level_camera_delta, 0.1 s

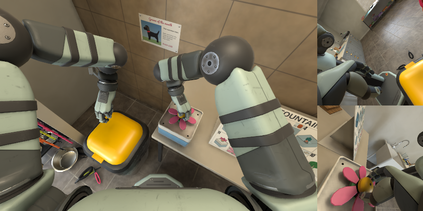R 107 543 307, 0 100 0, 51 0 -86, 34, tips 12 17 104, 19 64 105, 4 63 105, -8 36 47. L -199 472 263, 0 100 1, 28 -1 96, 34, tips 12 -16 105, 20 -63 105, 6 -63 105, -9 -34 55. Base. Head 0 57. Camera 702, 0 84 54, 100 0 0

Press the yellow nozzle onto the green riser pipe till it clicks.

R500507500500500500485t502530489i499484497m500483495r500500500 L500500500t500500500i500500500m500501500r500500500 B500500500 E499500
